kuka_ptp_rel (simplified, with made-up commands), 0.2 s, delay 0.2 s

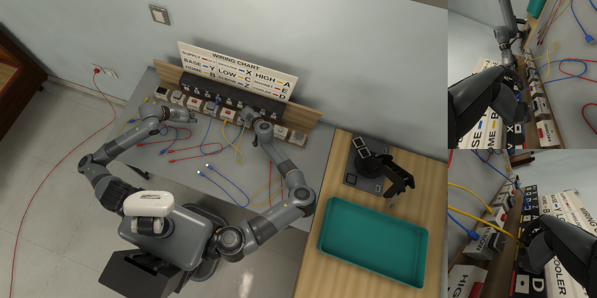R joints 77 57 -97 89 1 0 43, 703 -59 952, 68 6 -73, 11 98 18, 1, tips 17 32 108, 25 55 109, 6 45 63, -14 43 57. L joints 8 58 -5 133 69 -59 -40, 535 197 1006, 54 0 -84, -23 96 -15, 15, tips 18 -24 108, 26 -68 109, 6 -43 74, -13 -40 66. Torso joints 644. Base. Camera 95 -193 2108, 31 14 -94, 41 -91 0

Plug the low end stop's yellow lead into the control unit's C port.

R: PTP_REL {A1 -0.02, A2 0.08, A3 0.04, A4 0.10, A5 -0.02, A6 -0.02, A7 -0.01}
R: GRIP(0.2)
R: SET_thumb({thumb_x 0.6, thumb_y 4.3, thumb_z -1.9})
R: SET_index({index_x 0.0, index_y -3.0, index_z -2.1})
L: PTP_REL {A1 -0.02, A2 0.01, A3 0.02, A4 0.08, A5 -0.04, A6 -0.01, A7 0.06}
L: GRIP(15.4)
